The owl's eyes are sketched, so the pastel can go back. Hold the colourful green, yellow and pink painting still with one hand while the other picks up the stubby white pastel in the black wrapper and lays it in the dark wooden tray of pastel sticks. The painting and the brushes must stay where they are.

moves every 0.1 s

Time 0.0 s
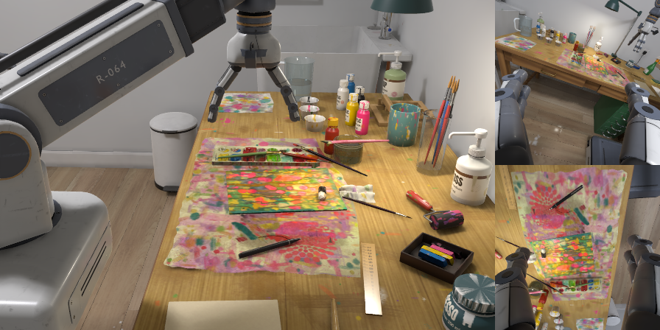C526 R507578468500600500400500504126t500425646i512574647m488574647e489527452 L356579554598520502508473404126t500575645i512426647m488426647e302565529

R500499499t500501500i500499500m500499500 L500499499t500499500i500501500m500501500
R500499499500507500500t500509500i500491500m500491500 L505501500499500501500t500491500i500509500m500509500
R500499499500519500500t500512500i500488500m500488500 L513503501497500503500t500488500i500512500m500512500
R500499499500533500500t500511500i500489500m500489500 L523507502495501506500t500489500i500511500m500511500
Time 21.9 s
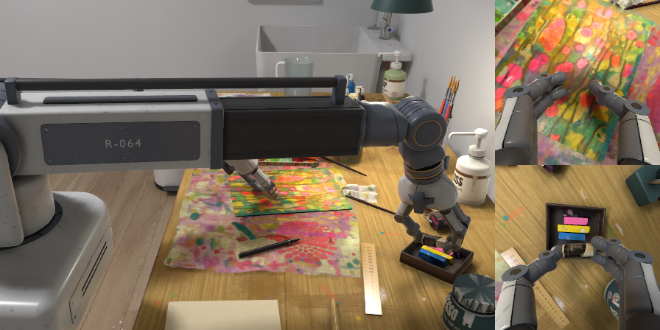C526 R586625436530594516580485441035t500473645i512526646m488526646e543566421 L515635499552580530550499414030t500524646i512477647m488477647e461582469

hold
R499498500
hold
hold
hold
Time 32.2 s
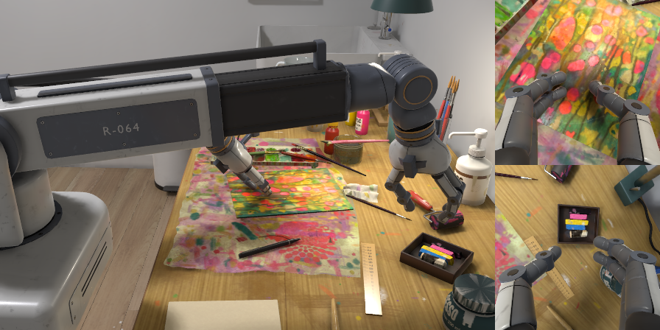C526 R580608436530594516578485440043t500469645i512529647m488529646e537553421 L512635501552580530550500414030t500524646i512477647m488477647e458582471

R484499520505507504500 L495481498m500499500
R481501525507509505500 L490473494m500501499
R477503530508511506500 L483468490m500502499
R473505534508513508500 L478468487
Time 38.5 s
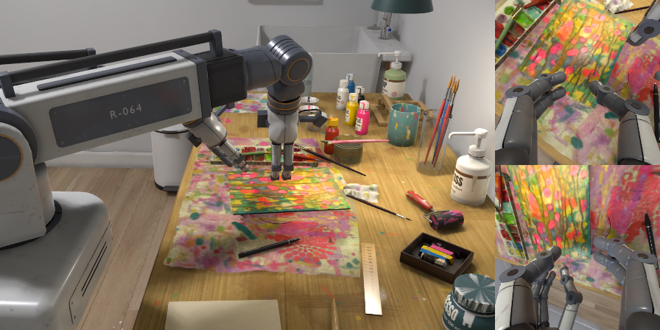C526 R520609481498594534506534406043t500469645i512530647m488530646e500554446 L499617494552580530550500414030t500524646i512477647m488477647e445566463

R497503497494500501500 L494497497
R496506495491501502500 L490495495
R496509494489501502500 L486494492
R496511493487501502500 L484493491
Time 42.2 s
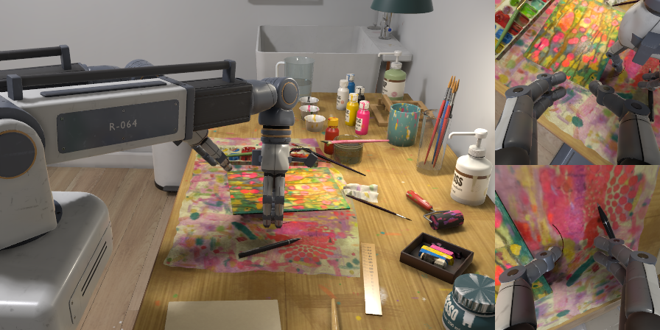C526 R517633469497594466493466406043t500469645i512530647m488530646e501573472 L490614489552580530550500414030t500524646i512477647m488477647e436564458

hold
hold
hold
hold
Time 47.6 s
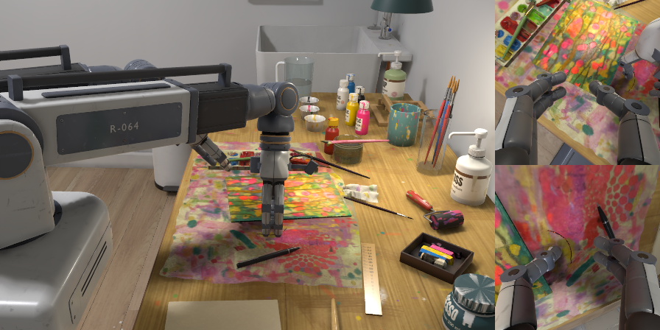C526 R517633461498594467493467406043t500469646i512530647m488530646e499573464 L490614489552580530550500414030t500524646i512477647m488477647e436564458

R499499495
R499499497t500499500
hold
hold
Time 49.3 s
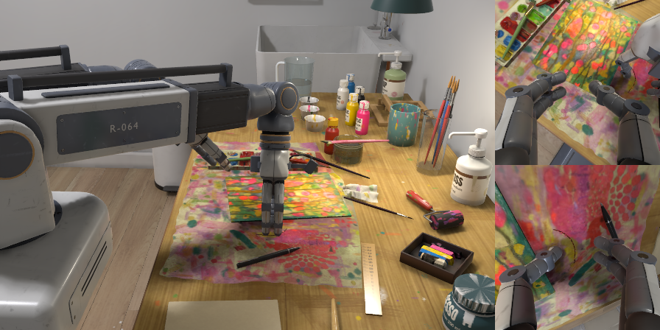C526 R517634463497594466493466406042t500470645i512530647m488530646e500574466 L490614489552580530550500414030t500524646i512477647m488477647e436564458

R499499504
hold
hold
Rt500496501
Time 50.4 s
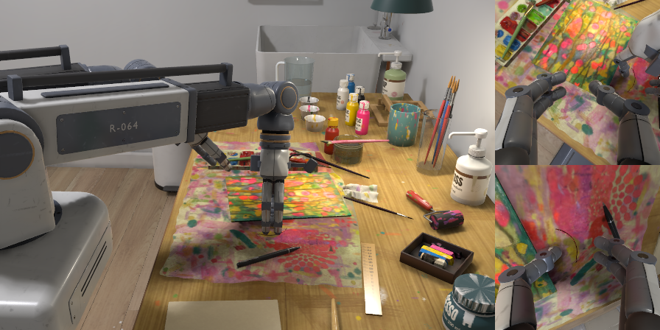C526 R517634463497594467493467406043t500470645i512530647m488530646e500574467 L490614489552580530550500414030t500524646i512477647m488477647e436564458

R500500503
R500500504
R499500504t500494501
R499500504
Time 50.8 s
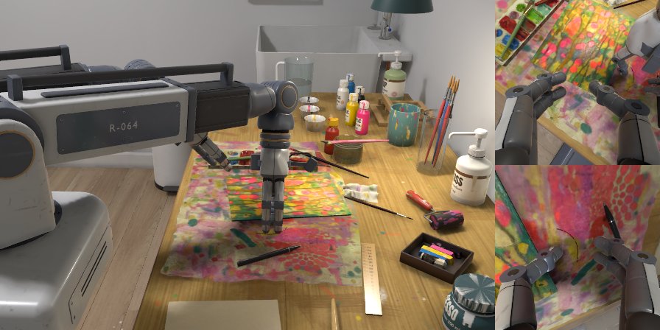C526 R517634465498594467493467406042t500471645i512530647m488530646e500574468 L490614489552580530550500414030t500524646i512477647m488477647e436564458

hold
Rt500493502
hold
Rt500492502
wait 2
Rt500492501
hold
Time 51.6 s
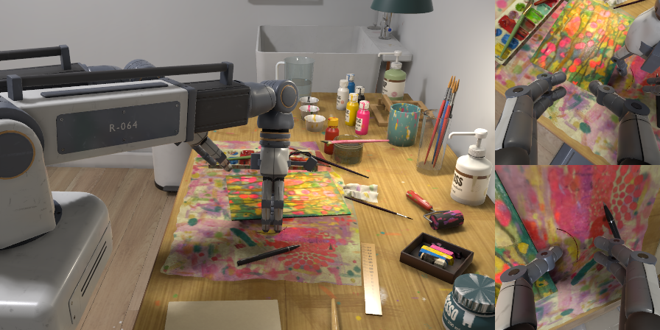C526 R517634465498594467493467406042t500471646i512530647m488530646e500574468 L490614489552580530550500414030t500524646i512477647m488477647e436564458

Rt500491501
hold
hold
R500501502t500491501
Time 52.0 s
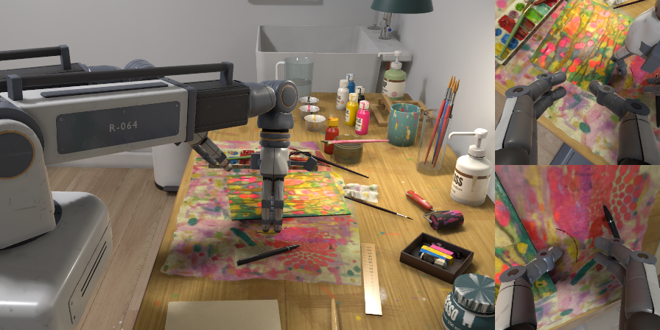C526 R517634465498594467493467406043t500470645i512530647m488530646e500574468 L490614489552580530550500414030t500524646i512477647m488477647e436564458

R500501504
R500501506
R500500507
R500500507
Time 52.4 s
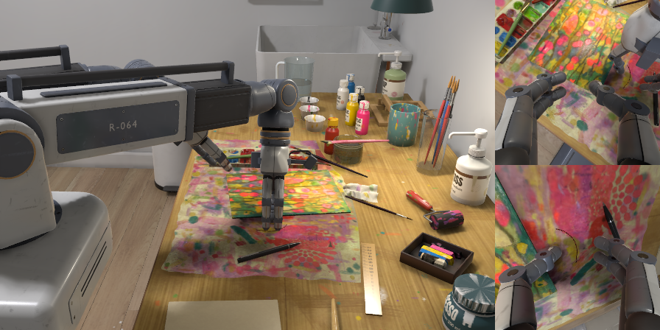C526 R517634467498594467493467406043t500469645i512530647m488530646e500574470 L490614489552580530550500414030t500524646i512477647m488477647e436564458

R500501507
R500501507
R500501507
R499501506t500491502
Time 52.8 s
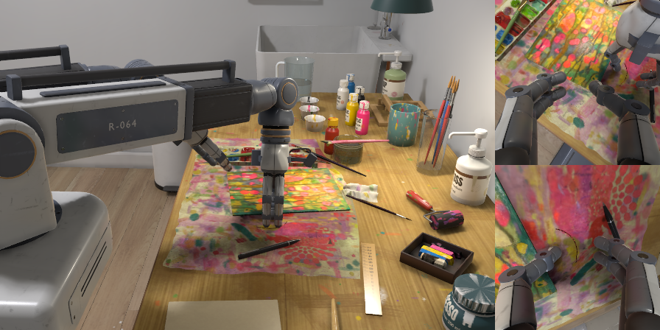C526 R517634470498594467493467406043t500470645i512530647m488530646e501574472 L490613489552580530550500414030t500524646i512477647m488477647e436564458

R499501504
hold
hold
hold
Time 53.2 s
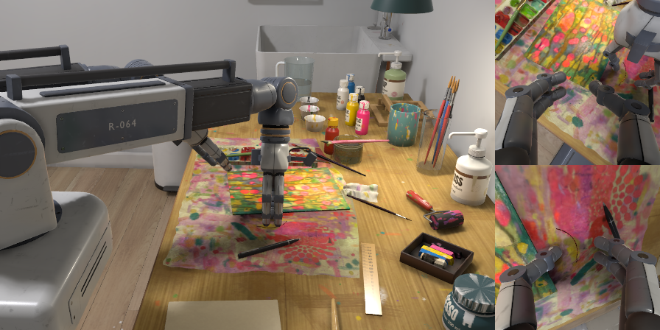C526 R517634470498594467493467406043t500470645i512530647m488530646e501574473 L490613489552580530550500414030t500524646i512477647m488477647e436564458

hold
R499499501
R499496501
R500492501
R500486499
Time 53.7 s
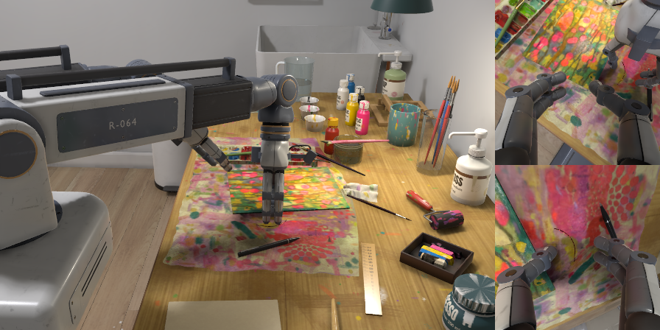C526 R517632471498594467493467406051t500462647i512530647m488530646e501573473 L490614489552580530550500414030t500524646i512477647m488477647e436564458

R501476495503500500500t500502499
R502467490508500500500t500507499
R504461486512500499500t500507499
R505460484515500498500t500505499
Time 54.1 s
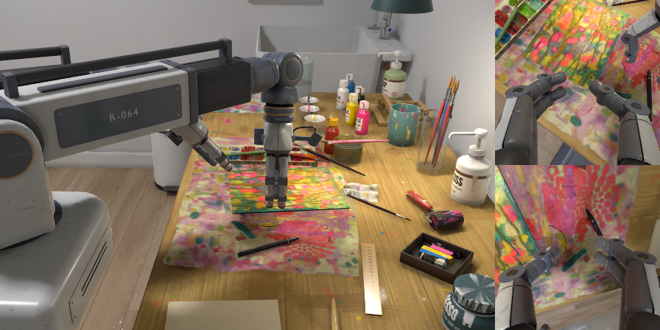C526 R519619467498598478493478403045t500467646i512530647m488530646e501562466 L490614489552580530550500414030t500524646i512477647m488477647e436564458

R505464484516500498500
R505469485515500499500
R504477488512500499500
R503485492508500499500
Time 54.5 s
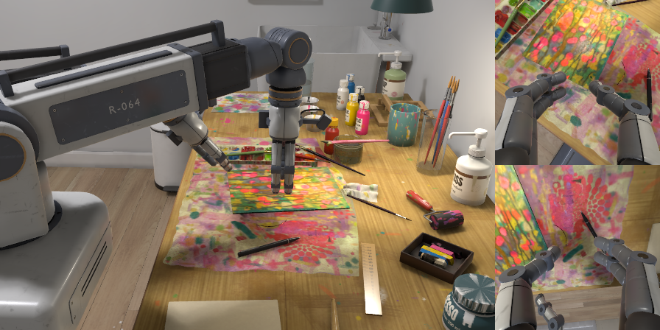C526 R521608462500600497493497400044t500469645i512530647m488530646e500551451 L490614489552580530550500414030t500524646i512477647m488477647e436564458

R501492496504500500500
hold
hold
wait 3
R498500500
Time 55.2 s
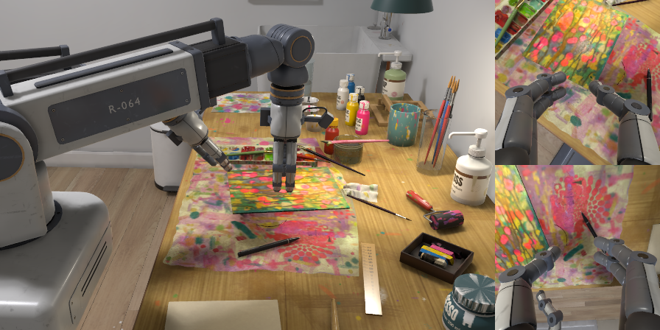C526 R521607462499600499493499400044t500469645i512530647m488530646e501550449 L490614489552580530550500414030t500524646i512477647m488477647e436564458

hold
hold
hold
R500503502497500500500
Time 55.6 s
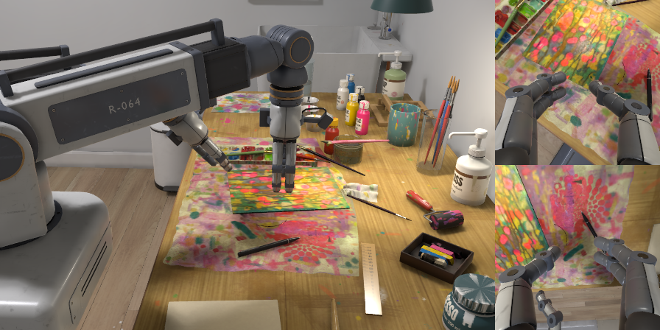C526 R521608462499600499493499400044t500469645i512530647m488530646e500550449 L490614489552580530550500414030t500524646i512477647m488477647e436564458

R500507504494500501500
R500514508490500501500
R500518510488500501500
R499525513486500501500
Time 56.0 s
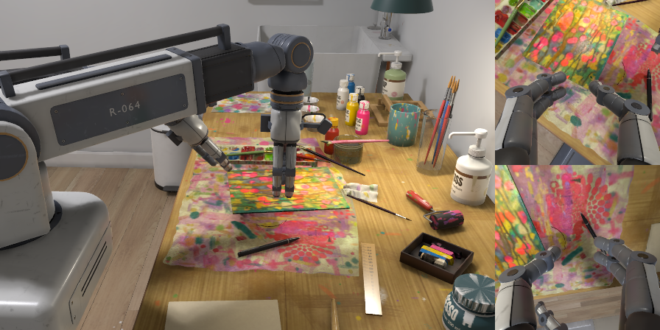C526 R521613464498599487493487401044t500469645i512530647m488530646e502555457 L490614489552580530550500414030t500524646i512477647m488477647e436564458

R499529513485500501500
R499531512486500500500
R499530509489500500500
R498525505494500500500
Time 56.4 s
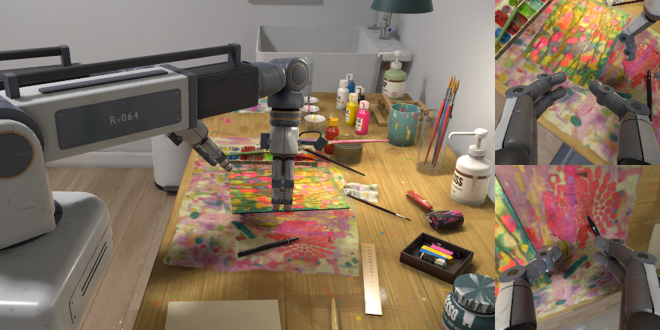C526 R521626469497595469493469405044t500469645i512530647m488530646e504567471 L490614489552580530550500414030t500524646i512477647m488477647e436564458

R498520502497500500500
R498513501
R499508500
R499505500
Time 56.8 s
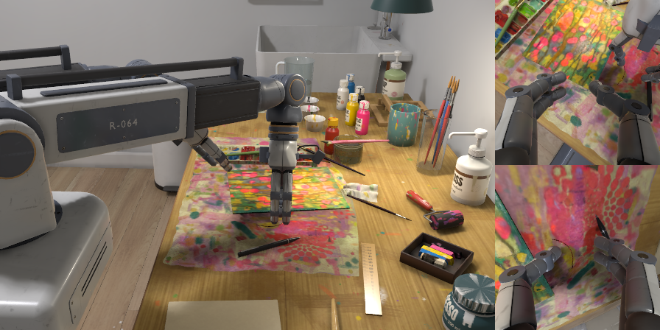C526 R521632470497594466493466406044t500469645i512530647m488530646e504573473 L490614489552580530550500414030t500524646i512477647m488477647e436564458

R499503499
hold
R499499499
R500499498
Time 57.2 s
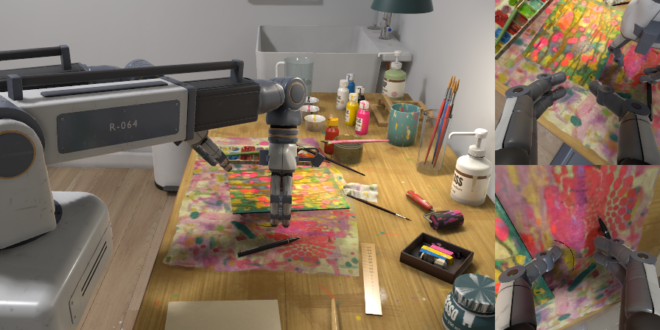C526 R521633470497594466493466406044t500469645i512530647m488530646e504574473 L490614489552580530550500414030t500524646i512477647m488477647e436564458

R501499496
R501499495
R501499494t500501500
R501499495
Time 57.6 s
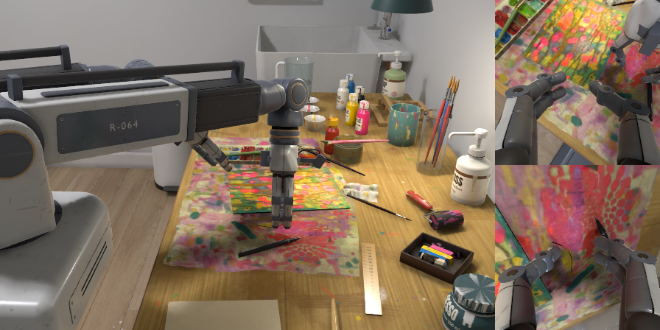C526 R522633468497594466493466406044t500469645i512530647m488530646e505574471 L490614489552580530550500414030t500524646i512477647m488477647e436564458

R501499495
R501498496
R500498496
R500497498
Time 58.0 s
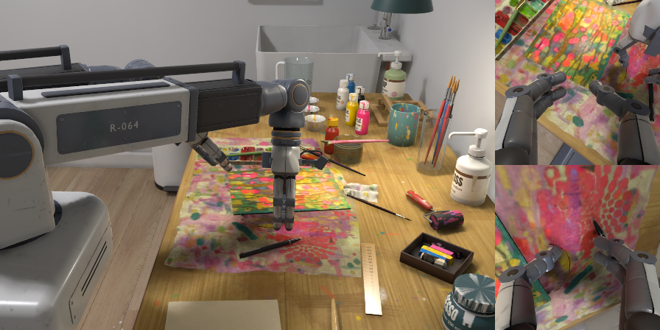C526 R522633466497594466493466406044t500469645i512530647m488530646e505574470 L490614489552580530550500414030t500524646i512477647m488477647e436564458

R499495499
R499490500
R499484499
R500475496504500499500t500502500
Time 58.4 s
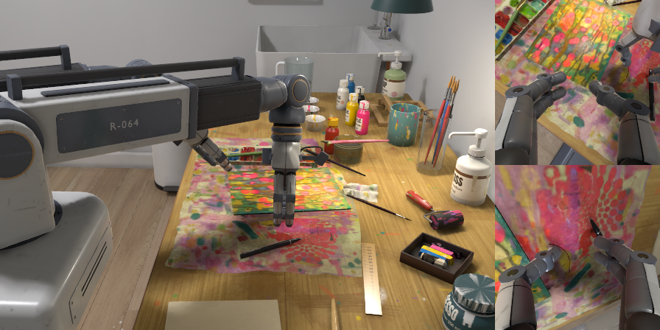C526 R522630466497594466493466406044t500469646i512530647m488530646e505571470 L490614489552580530550500414030t500524646i512477647m488477647e436564458

R501468491508500499500
R501462487513500499500t500501500
R502460486515500499500t500499500
R503463486516500498500t500499500
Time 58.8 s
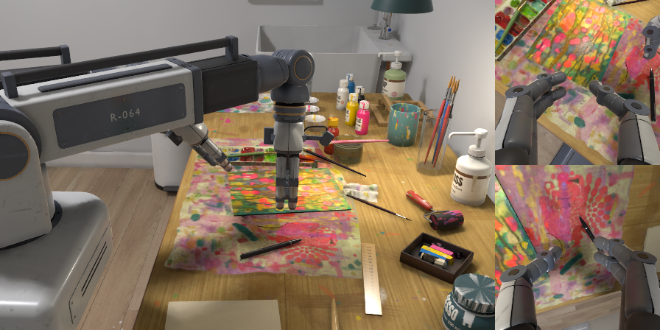C526 R523617463499598481493481402042t500470645i512530647m488530646e504558459 L490614489552580530550500414030t500524646i512477647m488477647e436564458

R503469488515500498500
R502478490512500499500
R502485492509500499500
R501492496
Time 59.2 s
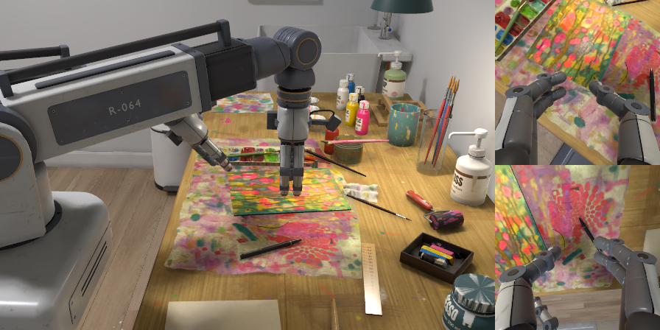C526 R524608459500600497493497400043t500470645i512530647m488530646e503550447 L490614489552580530550500414030t500524646i512477647m488477647e436564458

R499496498502500500500
hold
hold
R499499500
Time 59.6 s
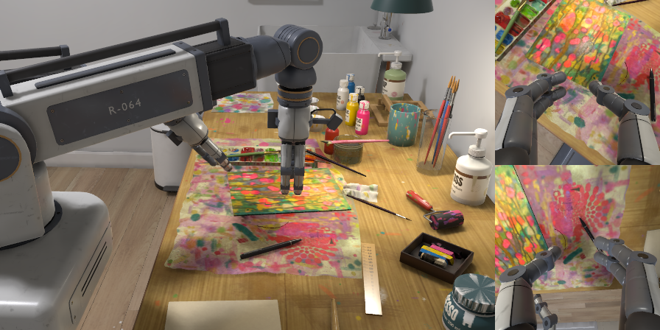C526 R525607459500600500493500400043t500470645i512530647m488530646e503549445 L490614489552580530550500414030t500524646i512477647m488477647e436564458

hold
hold
hold
hold
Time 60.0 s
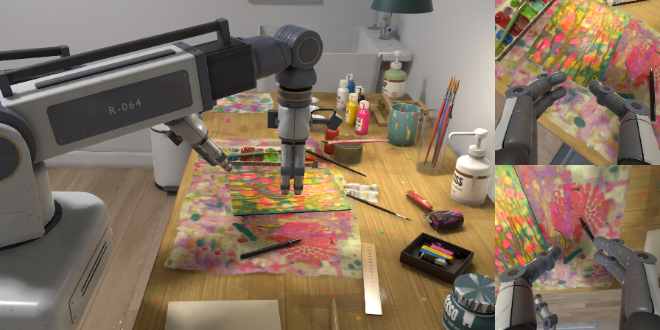C526 R525607459500600500493500400043t500470645i512530647m488530646e503549445 L490614489552580530550500414030t500524646i512477647m488477647e436564458

hold
hold
hold
hold
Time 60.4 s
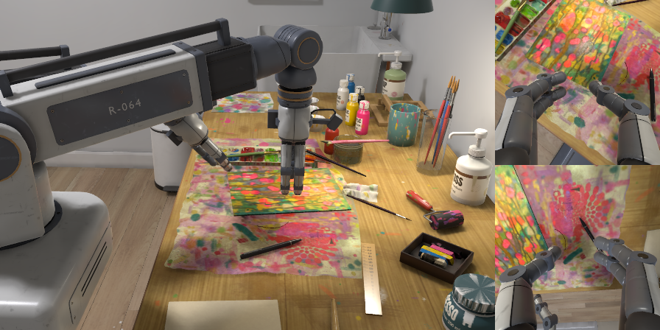C526 R525607459500600500493500400043t500470645i512530647m488530646e503549445 L490614489552580530550500414030t500524646i512477647m488477647e436564458

done
